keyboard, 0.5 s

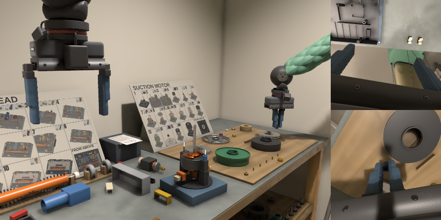R 484 284 1197, 0 100 0, -98 0 -18, 12. L -163 97 489, 0 100 0, 79 0 62, 110. Base. Camera 1204, 0 18 98, 100 -1 0

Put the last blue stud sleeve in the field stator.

R> a88 r22 s79 q6 x12
